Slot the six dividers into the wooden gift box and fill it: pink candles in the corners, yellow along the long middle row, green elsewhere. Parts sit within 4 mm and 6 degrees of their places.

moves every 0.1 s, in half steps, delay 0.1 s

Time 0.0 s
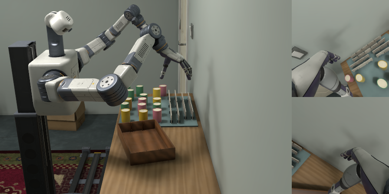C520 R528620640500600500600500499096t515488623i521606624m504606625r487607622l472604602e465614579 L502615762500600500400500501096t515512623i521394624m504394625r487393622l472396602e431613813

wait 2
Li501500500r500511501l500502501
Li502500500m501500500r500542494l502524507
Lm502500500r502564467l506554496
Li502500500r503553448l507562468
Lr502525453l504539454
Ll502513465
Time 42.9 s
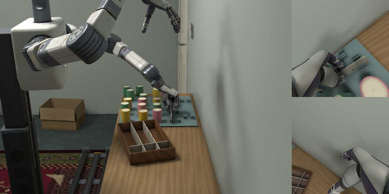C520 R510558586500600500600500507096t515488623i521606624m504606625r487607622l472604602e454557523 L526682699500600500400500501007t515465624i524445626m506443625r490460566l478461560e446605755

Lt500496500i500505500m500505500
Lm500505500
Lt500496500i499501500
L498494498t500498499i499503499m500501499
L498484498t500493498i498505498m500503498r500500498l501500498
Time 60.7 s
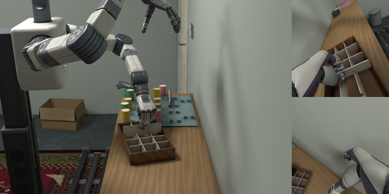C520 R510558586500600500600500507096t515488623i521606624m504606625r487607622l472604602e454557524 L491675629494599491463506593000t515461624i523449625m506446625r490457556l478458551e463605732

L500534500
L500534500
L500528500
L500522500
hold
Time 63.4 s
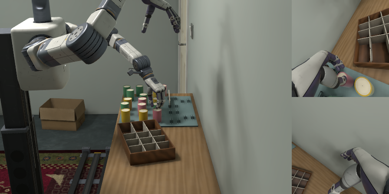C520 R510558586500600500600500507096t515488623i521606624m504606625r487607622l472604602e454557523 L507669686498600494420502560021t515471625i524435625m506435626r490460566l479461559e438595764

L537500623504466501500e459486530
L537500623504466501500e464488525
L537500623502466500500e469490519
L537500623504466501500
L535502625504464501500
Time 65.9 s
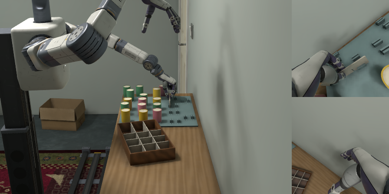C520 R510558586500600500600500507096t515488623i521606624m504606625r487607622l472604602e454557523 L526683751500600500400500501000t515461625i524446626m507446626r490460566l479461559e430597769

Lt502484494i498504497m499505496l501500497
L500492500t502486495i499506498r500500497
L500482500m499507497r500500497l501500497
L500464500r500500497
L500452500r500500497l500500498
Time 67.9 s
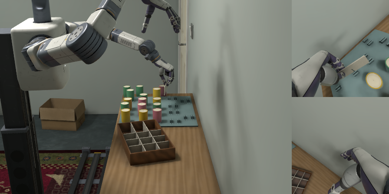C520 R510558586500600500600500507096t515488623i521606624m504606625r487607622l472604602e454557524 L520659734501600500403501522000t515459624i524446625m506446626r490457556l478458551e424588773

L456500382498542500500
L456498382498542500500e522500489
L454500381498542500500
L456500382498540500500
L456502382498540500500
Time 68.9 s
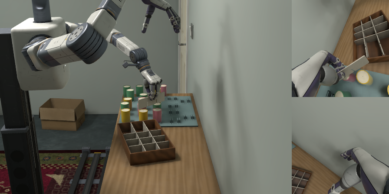C520 R510558586500600500600500507096t515488623i521606624m504606625r487607622l472604602e454557524 L499660678502600497438503578000t515459624i524446625m506446626r490457556l478458551e440591763

L456506384498540498500
L459512388498540498500
L462528395498536500500e559520437
L466538407498532500500
L475542431498524500500
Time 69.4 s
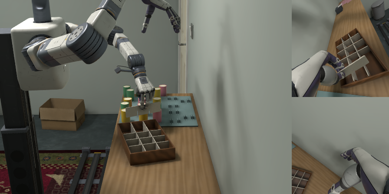C520 R510558586500600500600500507096t515488623i521606624m504606625r487607622l472604602e454557524 L489663652502600496465505594000t515459624i524446625m506446626r490457556l478458551e453596750

L483536457498516500500
L493520481
L497508493500502500500
hold
L500500500
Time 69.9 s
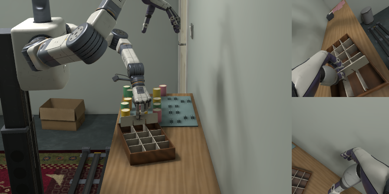C520 R510558586500600500600500507096t515488623i521606624m504606625r487607622l472604602e454557524 L486669644501600495474505596000t515459624i524446625m506446626r490457556l478458551e456599745

hold
L500502502
L500506502498500498500
L500510502
L500512502
L502510500
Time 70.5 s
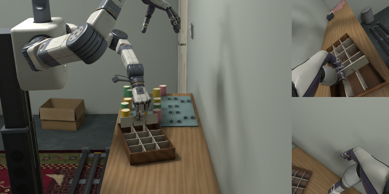C520 R510558586500600500600500507096t515488623i521606624m504606625r487607622l472604602e454557524 L487670645502600494474506596000t515459624i524446625m506446626r490457556l478458551e456600745

L500514500
L500516500
L500518500
L500514500
hold
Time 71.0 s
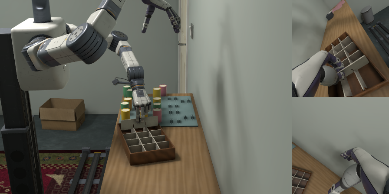C520 R510558586500600500600500507096t515488623i521606624m504606625r487607622l472604602e454557524 L487673645502600494474506596000t515459624i524446625m506446626r490457556l478458551e456602745

L500502500
hold
Lt502487495i498507497
L500500500
L500508500500500502500
L500516500
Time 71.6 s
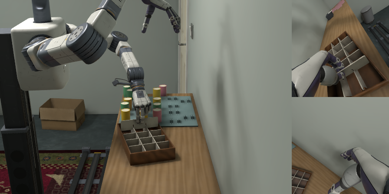C520 R510558586500600500600500507096t515488623i521606624m504606625r487607622l472604602e454557524 L487674645502600494474506596000t515459624i524446625m506446625r490457556l478458551e456602745

L500526500
L500532500
L500534500
L500532500
L500526500
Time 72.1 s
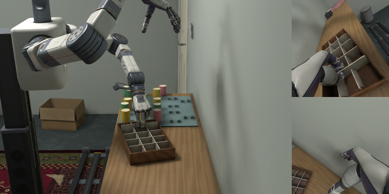C520 R510558586500600500600500507096t515488623i521606624m504606625r487607622l472604602e454557524 L487681645501600494474506596000t515460624i524446625m506446625r490457556l478458551e455606743

L500522500
hold
L500506500
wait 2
Lt501493498i499503499m500504498
L500502500500502500500t500501500i500501500m500501500
Lt500502500i500498500m500498500
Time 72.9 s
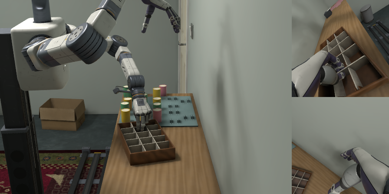C520 R510558586500600500600500507096t515488623i521606624m504606625r487607622l472604602e454557524 L487684644502600494474506596000t515460624i524446625m506446625r490457556l478458551e455607743

L500500500500500500500t500504500i500496500m500495500
L500488500t500510500i500489500m500489500r500501502l500501501
L498470502t500522500i500478500m500479500r500503503l501503503e503480507
L493440505t500526500i500474500m500478500r500501505l500501504
L482420511500498500500m500481500r500501503l500501503
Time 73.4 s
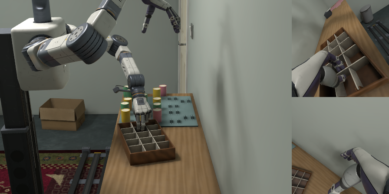C520 R510558586500600500600500507096t515488623i521606624m504606625r487607622l472604602e454557523 L486680645502600494474506596030t515475625i524430625m506430626r490459558l478460553e455604744

L457424526500496500500r500499505l500499504
L434446544502494502500r500501505l501501505
L426474567502492502500r500501505l501501504
L442490584502490502500
L490500589504486501500
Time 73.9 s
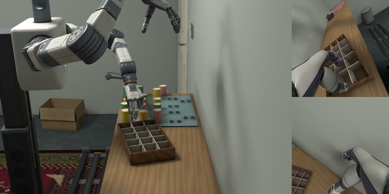C520 R510558586500600500600500507096t515488623i521606624m504606625r487607622l472604602e454557523 L475667654502600495470505595059t515490624i524416625m506416626r490460565l479461559e444599758

L539500583504484501500e461466540
L580500570504486503500e489466517
L600500559504488503500e506472503
L606502549504488503500e515486492
L604504547504488501500e521496485
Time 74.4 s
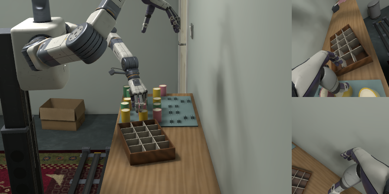C520 R510558586500600500600500507096t515488623i521606624m504606625r487607622l472604602e454557523 L487667672501600498460503591059t515490624i524416625m506416626r490460566l479461559e441593763

L595508550502490500500e516502486
L585512550502490500500e514504488
L562516544502490500500
L539516533
L518510517
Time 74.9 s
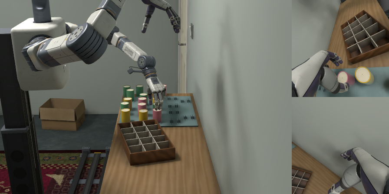C520 R510558586500600500600500507096t515488623i521606624m504606625r487607622l472604602e454557524 L506670683500600499452501588059t515490624i524416625m506416626r490460566l479461559e443594760

hold
L500500502
hold
hold
L500512500500498500500t500495500i500505500m500505500
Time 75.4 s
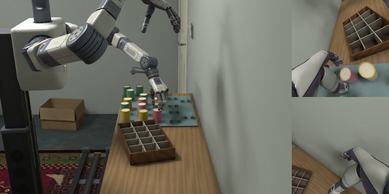C520 R510558586500600500600500507096t515488623i521606624m504606625r487607622l472604602e454557524 L508671684500600500452501588059t515490624i524416625m506416626r490460566l479461559e443594760

L500526500
L500534500t500495500i500505500m500505500
L502534498502500500500t500496500i500505500m500506500
L502522500t500496500i500505500m500506500
Lt500496500i500505500m500506500
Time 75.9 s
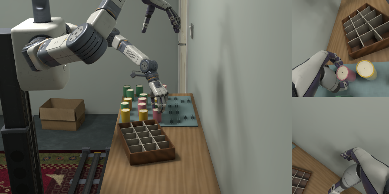C520 R510558586500600500600500507096t515488623i521606624m504606625r487607622l472604602e454557524 L508677684500600500451500587047t515485624i524423625m506423626r490460566l479461559e444597759

Lt500496500i500505500m500506500
L498500500t500500499i500499500m500501500
Lt500495499i500501500m500502499
L500498500t501490498i499503499m500504498r500500497l500499498
L500484500t501487498i499506499m500507498l501500497
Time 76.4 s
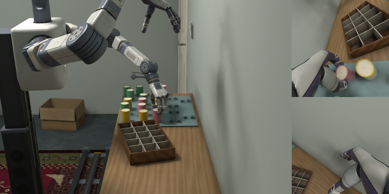C520 R510558586500600500600500507096t515488623i521606624m504606625r487607622l472604602e454557524 L508677684500600500451500587042t515482624i524425625m506426626r490460566l479461559e444597759

L500464498i499506499r500500497l501499497
L498432488t501488498i500507499m500508498r500500497l501499498e498464510
L494410475r500500497l501500498e505454505
L487410445l500500498e515454496
L481428416t500487498r500500497l500500498e532468477
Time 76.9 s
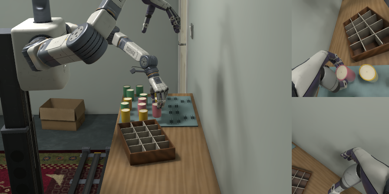C520 R510558586500600500600500507096t515488623i521606624m504606625r487607622l472604602e454557524 L507665681500600500451500587039t515482624i524427625m507428625r490460561l479460555e445590760

L475458391e547482459
L475480380i499505499r500499497l500499498e556496444
L471496378e556502438
L471500376
L471500378t501487498r500499499l500499499
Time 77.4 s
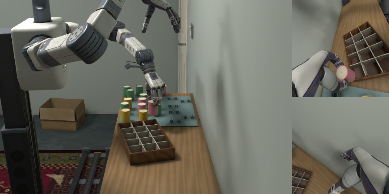C520 R510558586500600500600500507096t515488623i521606624m504606625r487607622l472604602e454557523 L501657656500600501451499587039t515482624i524427625m507428625r490459557l479459552e457589747

L471500378
L471498378
L471498378r499499499l500500499e546516404
L471498378e540516401
L471500378498498500500e535514396
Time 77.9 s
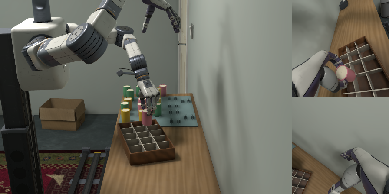C520 R510558586500600500600500507096t515488623i521606624m504606625r487607622l472604602e454557524 L495657627500600501451499587039t515482624i524427625m507428625r490458556l478458551e468593726

L473500380
L473500380
L474502386
L474506395
L481506418
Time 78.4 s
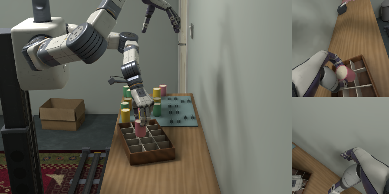C520 R510558586500600500600500507096t515488623i521606624m504606625r487607622l472604602e454557523 L488658600500600500450500587039t515482624i524427625m507428625r490458556l478458551e473598701

L487506443
L493502470
hold
hold
hold
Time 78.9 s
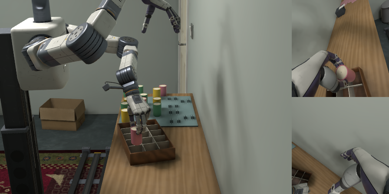C520 R510558586500600500600500507096t515488623i521606624m504606625r487607622l472604602e454557523 L486659589500600500450500587039t515482624i524427625m507428625r490458556l478458551e473599693

hold
L500510502e496520501
L498522502500500498500e491536505
L497544504e481566503
L497560504e473578502
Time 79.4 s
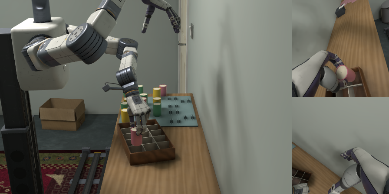C520 R510558586500600500600500507096t515488623i521606624m504606625r487607622l472604602e454557524 L486661590500600500450500587039t515482624i524427625m507428625r490458556l478458551e471605694

L499574504e472574500
L500572500e470566497
L500556500e474554496
L498538500e478544497
L498518500e488524498
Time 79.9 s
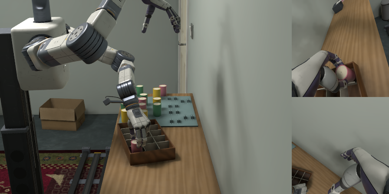C520 R510558586500600500600500507096t515488623i521606624m504606625r487607622l472604602e454557523 L486676590500600500450500587039t515481624i524427625m507428625r490458556l478458551e465620693

hold
L500500500
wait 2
L500502500500502500500t500494499i500503500m500503499
Lt501500500i500500501m500501500
Lt500502500i500498500m500498500
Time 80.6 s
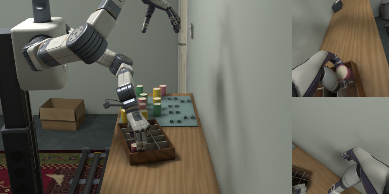C520 R510558586500600500600500507096t515488623i521606624m504606625r487607622l472604602e454557523 L486678590501600500451500587040t515482624i524426625m507427625r490458556l478458551e464621693

L500498500t500504500i500496500m500496500
L500486500t500509500i500490499m500488499r500501502l500501501
L499468504t500508500m500488500r501503503l501503503
L502448527500498500500t500505500m500493500r500501506l501502505
L503442555t500501500r500501504
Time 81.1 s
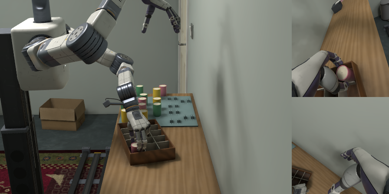C520 R510558586500600500600500507096t515488623i521606624m504606625r487607622l472604602e454557523 L486674590501600500451500587060t515490624i524417625m507415625r490460558l478460553e465619695

L506458590m500501500r500500503l500500502
L506480612r500500502l500499503
L506498625r500500502e485484617
L506500625r500500502
L506500625r500500502l500500501
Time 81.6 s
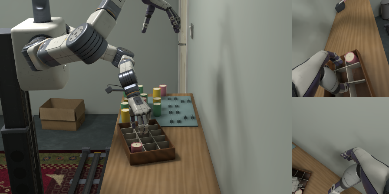C520 R510558586500600500600500507096t515488623i521606624m504606625r487607622l472604602e454557523 L487668613501600500450501587060t515491624i524416625m507415625r490460563l478460558e463615720

L506500625502502502500r500500502
L506500625r500500502l500501501
L506500625
L507500623e446464599
L507500623l501500501e442460594
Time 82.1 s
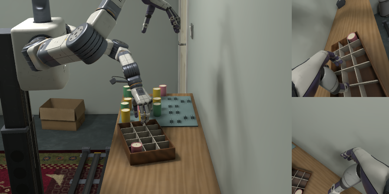C520 R510558586500600500600500507096t515488623i521606624m504606625r487607622l472604602e454557523 L488667642501600500451500587060t515491624i524416625m507415625r490460566l478461559e453609745

L506500625e437458587
L507502623
L507506619
L507514610
L506518586
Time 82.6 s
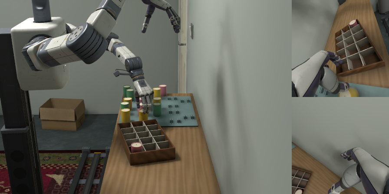C520 R510558586500600500600500507096t515488623i521606624m504606625r487607622l472604602e454557523 L490668671501600500451500587060t515491624i524416625m507415625r490460566l479461560e437601763

L503518557
L501514529
hold
hold
hold
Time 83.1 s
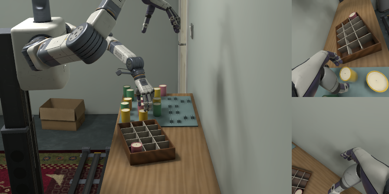C520 R510558586500600500600500507096t515488623i521606624m504606625r487607622l472604602e454557523 L490671681500600500451500587060t515491624i524416625m507415625r490460566l479461560e433600766

hold
L500512500t500494501i500506501m500505500
L500524500
L500534498500502500500t500495500m500505500
L502530498t500496500i499505500m500505500
L502520498i500506500m500505500
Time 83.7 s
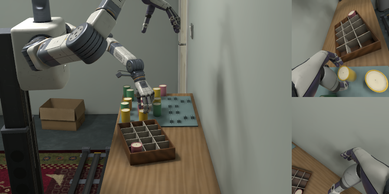C520 R510558586500600500600500507096t515488623i521606624m504606625r487607622l472604602e454557523 L490675681500600500451500587049t515485625i524421626m507421625r490460566l479461560e433603765

L500510500t500496500i500506500m500505500
Lt500496500i500506500m500505500
Lt500500499i500501500m500505500
Lm500502500
L500498500t500494499i499504499m500502499r500500499l500500499
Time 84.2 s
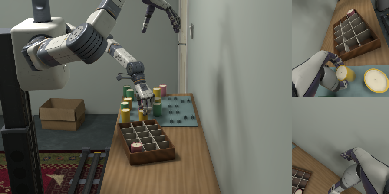C520 R510558586500600500600500507096t515488623i521606624m504606625r487607622l472604602e454557523 L490677681500600500452500587042t515484624i524426626m507427626r490460566l479461560e434603765

L500484502t501488499i499507499m500503499r500500497l500500497
L500462500t501484498i499509498m499505498
L502428488t501486498m499506498r500500497e507468505
L503406470t501486498i499509498m500507498r500500497l501499498e518462499
L506408438l501499498e542470480
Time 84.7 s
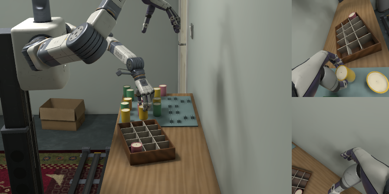C520 R510558586500600500600500507096t515488623i521606624m504606625r487607622l472604602e454557523 L491666679501600500451500587039t515482624i524428625m506428625r490460562l479460557e434599766

L511432409r500500497l501499498
L512462385m500506499r500500497l500500498
L516482377
L514496375r500499497l500500498
L512500372e576520405
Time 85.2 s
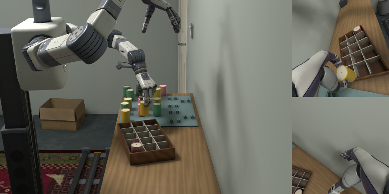C520 R510558586500600500600500507096t515488623i521606624m504606625r487607622l472604602e454557524 L494657654500600501452499587039t515482624i524428625m507428625r490460559l479460553e451600751

L513500370e571518398
L513500370r499499499l500499498e564516393
L514498373498498500500e556512389
L514498373
L514498375r500499499
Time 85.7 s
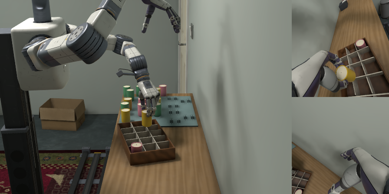C520 R510558586500600500600500507096t515488623i521606624m504606625r487607622l472604602e454557524 L497657624500600500451500587039t515482624i524428625m507428626r490459557l478459551e466603726

L512500374
L511502380
L512504388
L510506412
L508506440e504498438
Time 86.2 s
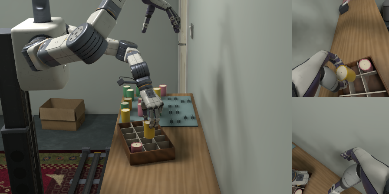C520 R510558586500600500600500507096t515488623i521606624m504606625r487607622l472604602e454557524 L499658597499600500451500587039t515482624i524428625m507428626r490458556l478459551e471606700

L503504470
hold
hold
hold
hold
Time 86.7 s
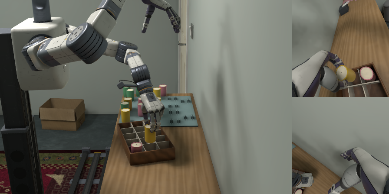C520 R510558586500600500600500507096t515488623i521606624m504606625r487607622l472604602e454557523 L500659593500600500451500587039t515482624i524428625m507428626r490458556l478459551e471605696

L500510500
L500522500
L500544502
L502560502
L500570502
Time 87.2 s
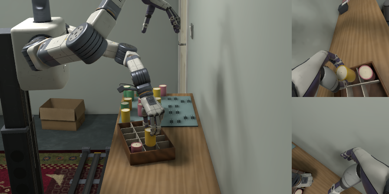C520 R510558586500600500600500507096t515488623i521606624m504606625r487607622l472604602e454557523 L500666594500600500451500587039t515482624i524428625m507428626r490458556l478459551e470609695

L500570500500498498500
L498556500
L500538500
L500518500500500500500
hold
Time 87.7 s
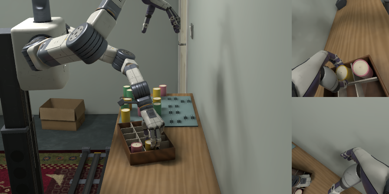C520 R510558586500600500600500507096t515488623i521606624m504606625r487607622l472604602e454557523 L500677594501600500450500587039t515482624i524428625m507428626r490458556l478459551e467615694

hold
L500500500
hold
Lt501493499i500504499m500503499
Lt499500500i500501500m500501500
Lt500502500i500498500m500498500
Lt500504500i500496500m500496500
L500492500t500509500i500488500m500488500r500501502l500501501
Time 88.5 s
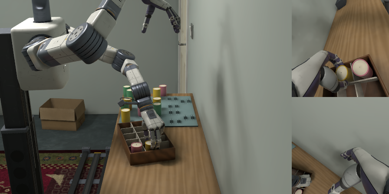C520 R510558586500600500600500507096t515488623i521606624m504606625r487607622l472604602e454557523 L500678594500600500450500587043t514484625i524426626m507427626r490458556l478459551e467615694

L500478500t500508500m500489500r500503503l500502505
L498460514t500504500i499493500m500493500r500501506
L496444538r500501504
L495448572r500500503
L490468600r500500502l501500502
